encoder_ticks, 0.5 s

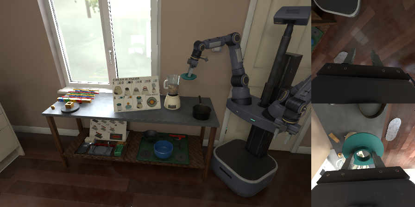R joints 0 7 -7 85 -26 72 28, 462 -379 351, 21 -13 -97, 54 84 0, 55. L joints 33 8 17 124 -31 44 11, 334 323 147, 3 0 -100, -9 100 0, 46. Torso joints 430. Base. Camera 1348 659 811, -43 -77 -48, -87 49 0
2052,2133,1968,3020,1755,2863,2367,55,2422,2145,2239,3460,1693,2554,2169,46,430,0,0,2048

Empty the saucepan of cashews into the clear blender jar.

2198,2283,1921,2687,1863,2962,2128,45,2423,2144,2239,3461,1693,2554,2169,46,430,0,0,2048
